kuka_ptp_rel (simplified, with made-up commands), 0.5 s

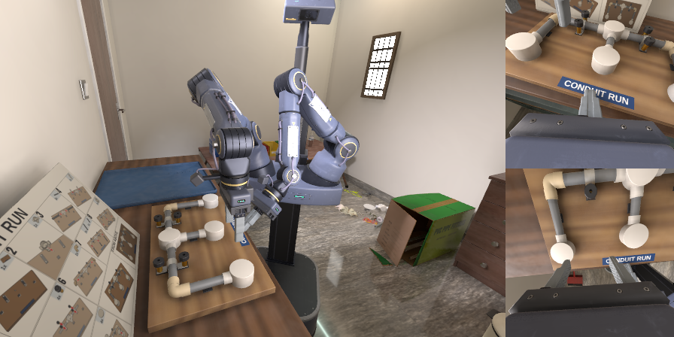R joints -1 50 24 74 -40 71 -89, 559 -103 122, 0 0 -100, -83 -56 0, 73. L joints -65 67 -37 122 -20 -42 31, 432 -106 35, 56 -53 -64, -68 -74 2, 0. Torso joints 533. Base. Camera 1032 40 478, -91 -19 -36, -22 97 4

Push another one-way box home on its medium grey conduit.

R: PTP_REL {A1 -4.70, A2 12.32, A3 -1.31, A4 -18.29, A5 -0.75, A6 4.49, A7 -3.19}
